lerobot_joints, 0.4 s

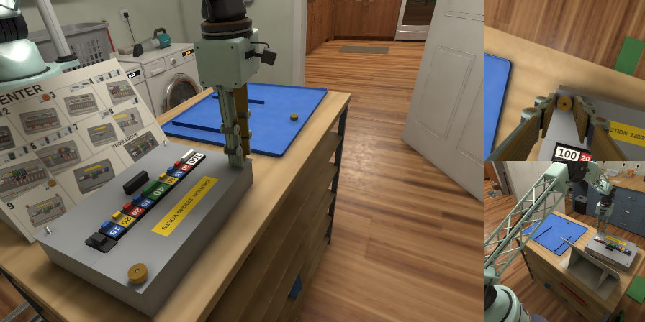R joints 2 57 70 0 54 167, 1002 -38 985, 0 0 -100, 19 -98 0, 35. Torso joints 220. Base. Camera 1305 -487 1312, -46 69 -55, 86 51 -9
{"j1.pos": 2.2, "j2.pos": 56.8, "j3.pos": 69.6, "j4.pos": -0.1, "j5.pos": 53.7, "j6.pos": 167.0, "grip.pos": 20, "t1.pos": 220.3, "forward.pos": 0.0, "left.pos": 0.0, "turn_left.pos": 0.0}

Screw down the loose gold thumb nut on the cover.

{"j1.pos": 2.2, "j2.pos": 57.0, "j3.pos": 69.4, "j4.pos": -0.1, "j5.pos": 53.6, "j6.pos": 160.0, "grip.pos": 20, "t1.pos": 220.3, "forward.pos": 0.0, "left.pos": 0.0, "turn_left.pos": 0.0}
